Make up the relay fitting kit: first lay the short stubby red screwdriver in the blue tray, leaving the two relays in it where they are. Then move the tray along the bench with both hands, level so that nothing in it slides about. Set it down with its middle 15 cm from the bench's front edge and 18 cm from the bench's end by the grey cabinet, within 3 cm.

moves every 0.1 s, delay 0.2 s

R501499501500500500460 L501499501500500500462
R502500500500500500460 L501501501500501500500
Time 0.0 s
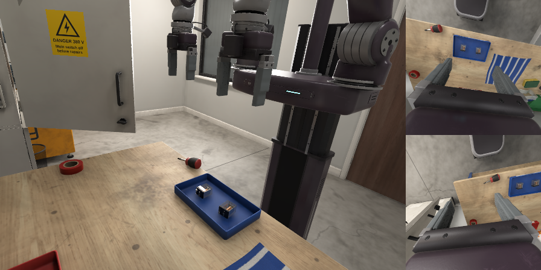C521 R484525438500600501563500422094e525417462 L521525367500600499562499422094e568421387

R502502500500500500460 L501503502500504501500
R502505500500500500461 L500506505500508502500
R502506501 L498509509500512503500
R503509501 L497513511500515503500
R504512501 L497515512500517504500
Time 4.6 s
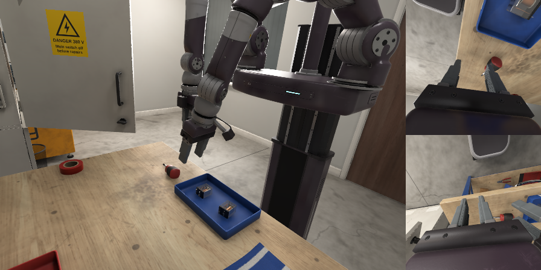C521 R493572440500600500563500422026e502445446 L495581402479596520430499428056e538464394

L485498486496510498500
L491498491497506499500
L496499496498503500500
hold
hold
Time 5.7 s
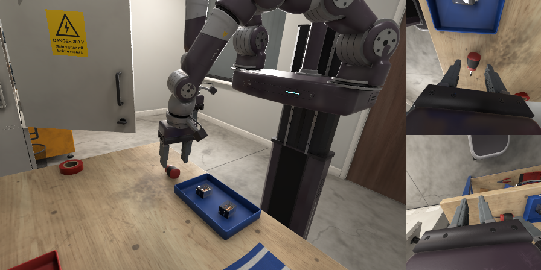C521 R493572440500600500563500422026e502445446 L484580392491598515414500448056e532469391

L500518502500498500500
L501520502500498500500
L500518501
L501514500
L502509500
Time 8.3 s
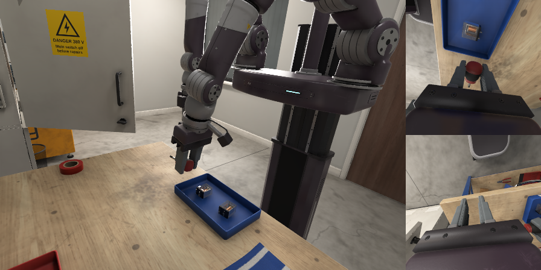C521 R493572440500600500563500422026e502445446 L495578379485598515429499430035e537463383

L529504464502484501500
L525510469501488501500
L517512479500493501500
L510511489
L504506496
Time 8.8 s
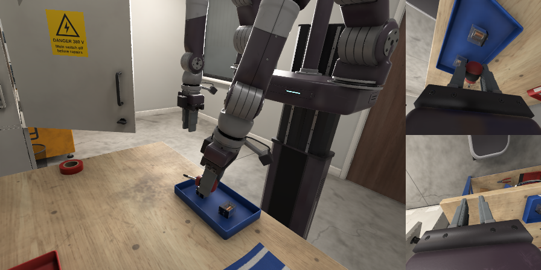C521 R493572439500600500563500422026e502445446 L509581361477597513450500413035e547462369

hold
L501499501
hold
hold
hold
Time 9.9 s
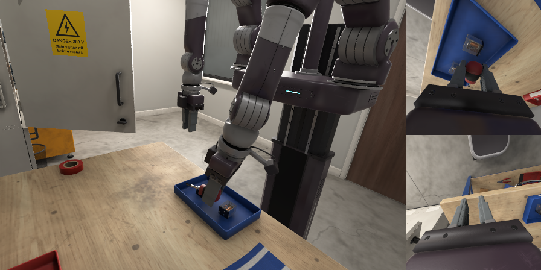C521 R493572440500600500563500422026e502445446 L511584358477597512451500413035e548465367

L501504500
L501505500500500500500
L501505500
L501505500
L501504501
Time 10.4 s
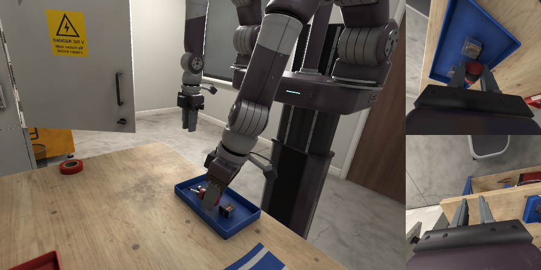C521 R493572440500600500563500422026e502445446 L511588358477597513451500413035e548468366

L501505501
L501505501
L501505500
L501504500
L501503500
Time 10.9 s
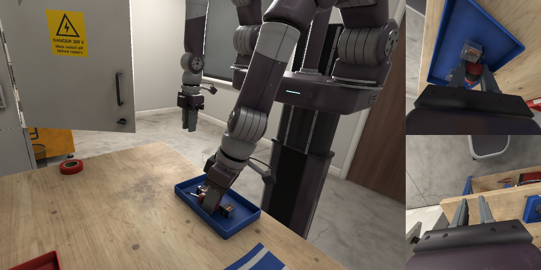C521 R493572440500600500563500422026e502445446 L511591358477597513451500413035e547471366

L501499500
hold
hold
hold
L501499501
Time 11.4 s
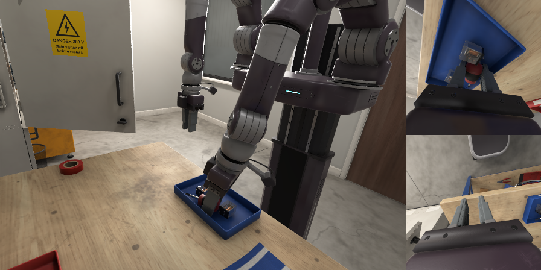C521 R493572439500600500563500422026e502445446 L511591358477597512451500413035e547472366

hold
L501499501500500500510
L501499501500500500508
hold
hold
L501499500
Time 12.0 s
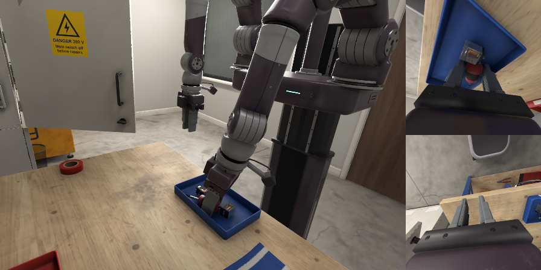C521 R493572440500600500563500422026e502445446 L511591358477597512451500413043e547472366

R501500498 L501494500
R502500495 L501486500
R502501492 L501477500
R502501489 L502472500500499499500
R502502484 L507476495498495495500
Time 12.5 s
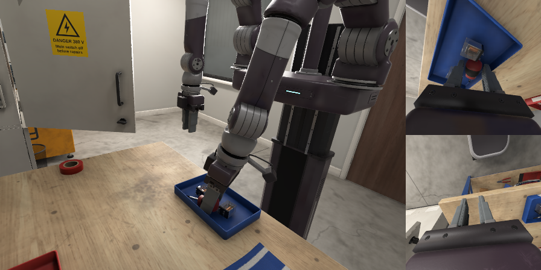C521 R493572438500600500563500422026e502445445 L511589358477597512451500413043e548469366

R503503479 L513485490497491491500
R503504474 L517493487496487490500
R503505471 L517498487496485490500
R504505470 L515500489497483491500
R504504469 L514501491498482493500
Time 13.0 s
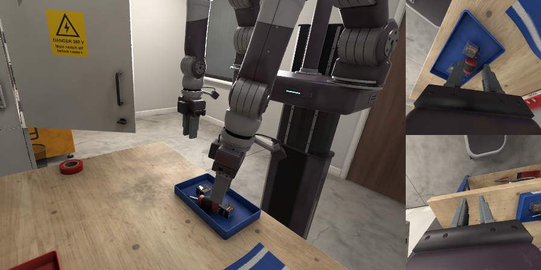C521 R494574428500600500563500422026e503447437 L516579354487599506465501406043e547458366

R504504470 L512500492498481495500
R504505470 L510500494499481497500
R504505470 L508500495500481498500
R504505470 L507499495500481498500
R503505470 L507499495500481498500
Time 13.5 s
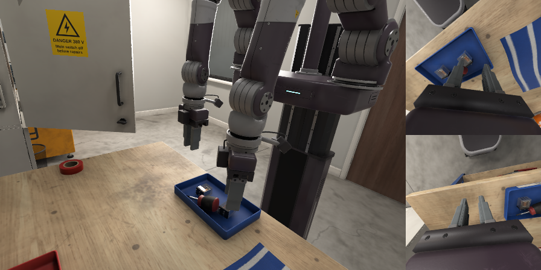C521 R496577412500600501563500422026e507452427 L522579350496600501497501400043e545457364

R504505471 L507499495500481499500
R504504471 L507500496500481500500
R504505471 L506499496500481500500
R503504473 L506499496500481499500
R503504476 L506499496500481499500
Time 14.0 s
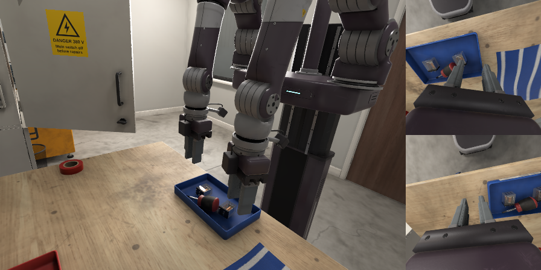C521 R498580396500600501563501422026e512457418 L525579347498600500532501405043e547457362

R502503481 L506500497500482499500
R502502486 L505501497500484499500
R501501491 L504505498500489499500
R501500494 L502508500500494500500
R501500497 L501506501500497500500
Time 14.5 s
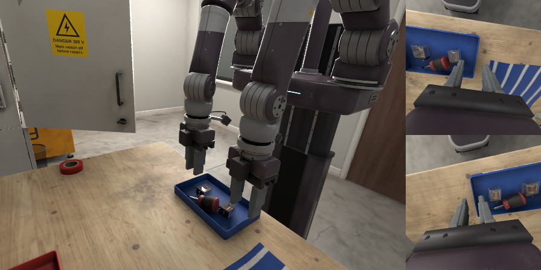C521 R500582386500600501563501422026e514462413 L528580345500600500558500419043e548457360

L501502501
hold
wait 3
R500499502 L500499502
hold
R500500502
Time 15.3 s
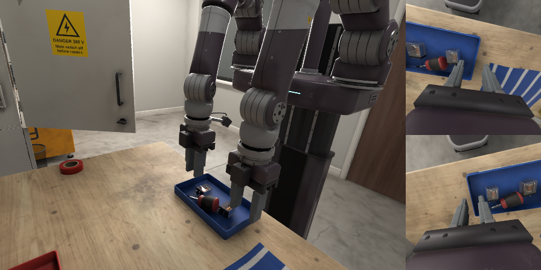C521 R500583383500600500563500422026e515463412 L528582344500600500563500422043e547459359

L500499501
hold
L500499501500500500483
R500501501 L501501501
R499503501 L502504501
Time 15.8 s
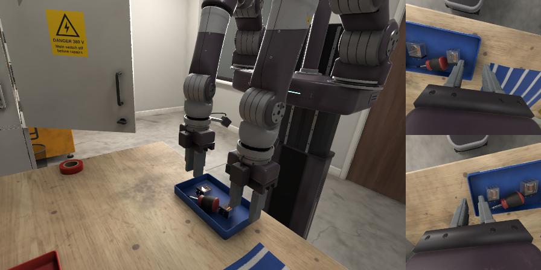C521 R500583384500600500563500422026e514463412 L528582345500600500563500422043e547459359

R498508501 L502509500
R498513501 L502513500
R498516501 L502515500
R499515501 L502515500
R500511502 L501511501
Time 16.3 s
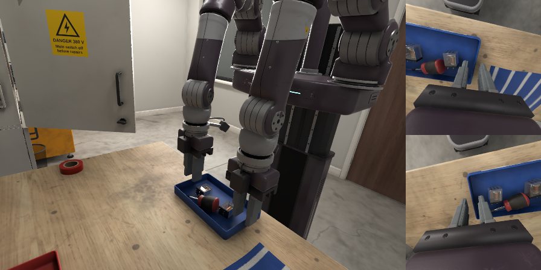C521 R499588384500600500563500422026e513466412 L529587344500600501563500422026e546463358

R501507501 L501507502
hold
hold
hold
R500499501500500500474 L501499500499501500474
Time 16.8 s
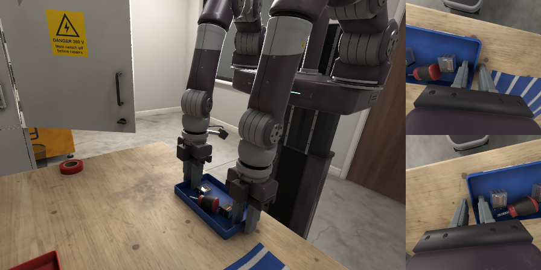C521 R499592384500600500563500422026e513471410 L529592344500600501563500422026e545468357

hold
L500499501500500500500
hold
hold
hold
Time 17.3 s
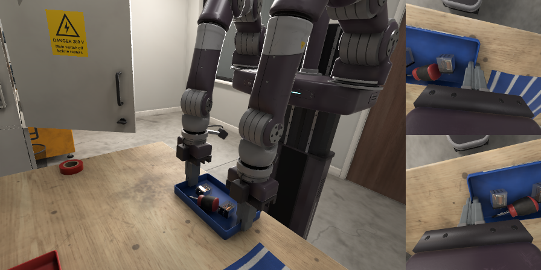C521 R498592384500600500563500422002e513471411 L529592344500600500562500422002e545468357

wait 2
R501498500 L500497502
R501494500 L500494502
R500487501499500500500 L498488503
R497480504 L496480505
R490478509 L489478511
R479483518 L478482519
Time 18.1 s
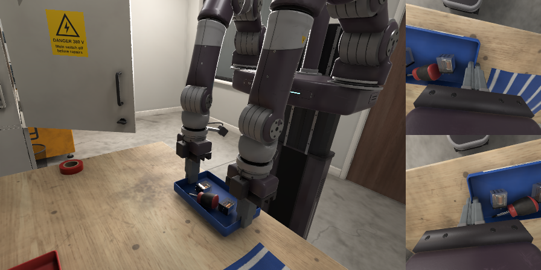C521 R498589384500600500563500422002e513469411 L529589344500600500562500422002e546466358

R470490524 L469490526
R464495528 L464495530
R463498529 L463498531
R463498530 L463499531
R464498529 L463499531
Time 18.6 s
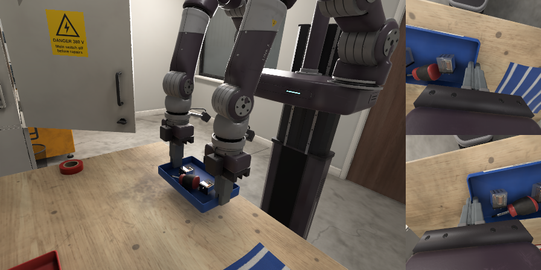C521 R484583395500600499563499422002e505463419 L515582355502600500563499422002e541462367

R464498529 L464499530
R464498529 L463499530
R463499529 L463499530
R464499529 L463499530
R464499529 L464499530
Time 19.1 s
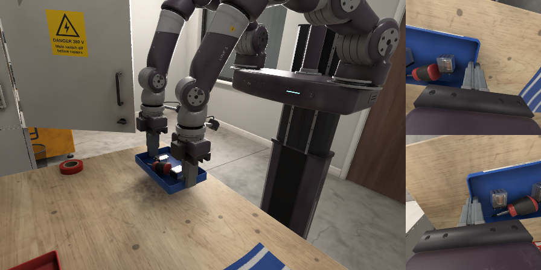C521 R464583409499600499563499422002e492464430 L495583369502600500563499422002e533467380

R469502525 L468503527
R476508519 L475509520
R485514512 L484515513
R494517505 L494518506
R500515500 L499516501
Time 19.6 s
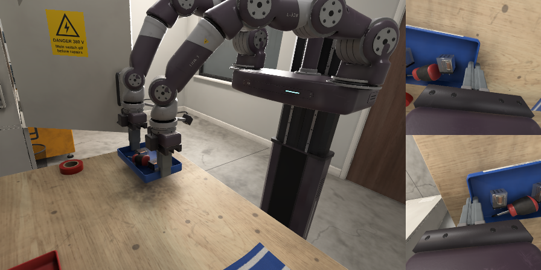C521 R447586422500600499563499423002e482469440 L478585382502600500563499422002e527478390

R502511499 L501511499
R502506499 L501506499
hold
hold
hold
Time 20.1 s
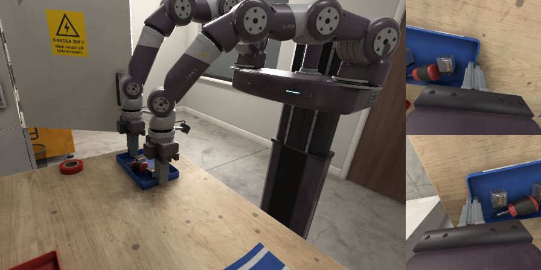C521 R446592422499600499563500423002e480475440 L477591383500600500563500422002e526485391

R500499500500500500500 L501500500500500500500
hold
hold
hold
R502499500500500500500 L502499500
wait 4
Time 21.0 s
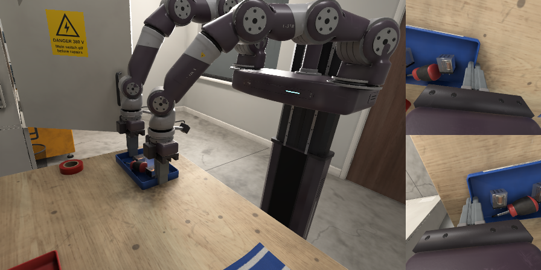C521 R446592423499600499564500423002e480475440 L477591383500600500563499423002e526485391

R501499499500500500524 L501499499500500500524
hold
hold
hold
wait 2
R502496500500501500500 L502497500
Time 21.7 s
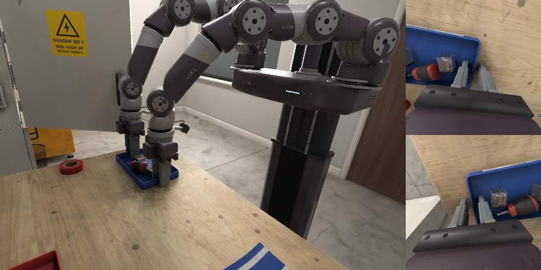C521 R446592422499600499564500423026e480475440 L477591383501600499563499423026e526486391

R503492499501502499500 L503492499501501501500
R505482500 L504482500
R506468504 L507467501
R508459510 L514459503
R513460519 L523460506
R515467522 L526467507
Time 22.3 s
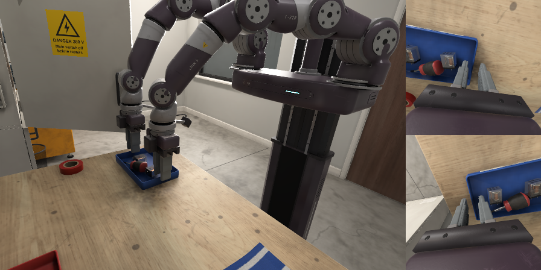C521 R447585423500600500562500422026e481469441 L478584383499600500563501422026e527477391

R512477517 L521477505
R508487510 L513487503
hold
hold
hold
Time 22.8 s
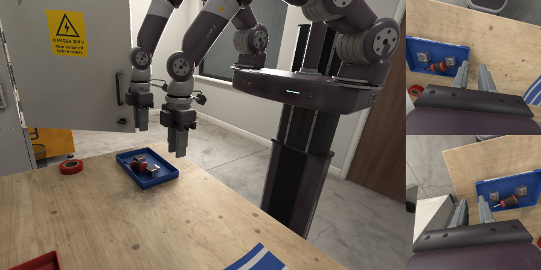C521 R452571431500600499562500422026e486454447 L487570386499600500563501422026e533460392

hold
hold
hold
R502498499 L503499499
R502498499
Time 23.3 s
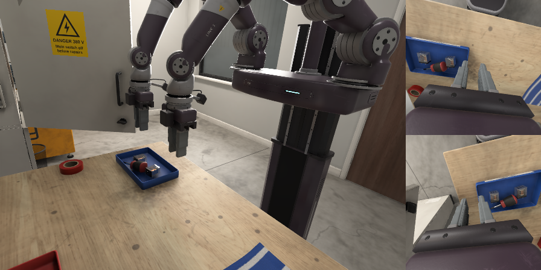C521 R452570431500600500562500422026e486454447 L487570386500600500563500422026e533460392

hold
hold
R502499500
hold
hold
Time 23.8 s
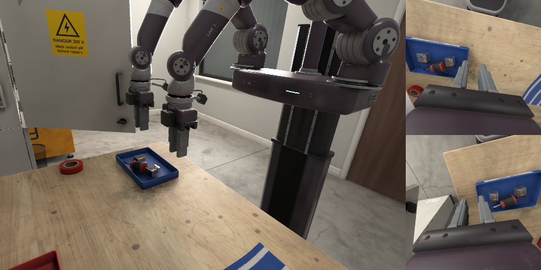C521 R452570431500600500562500422026e486453447 L487570386500600500563500422026e533459392

hold
hold
hold
hold
hold
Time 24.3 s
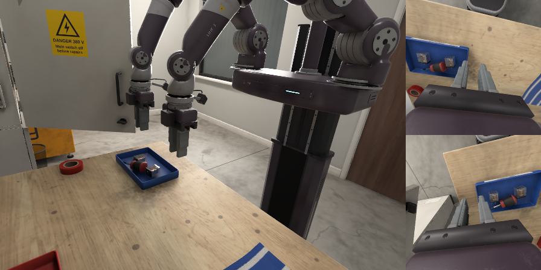C521 R452570431500600500562500422026e486453447 L487570386500600500563500422026e533459392

done
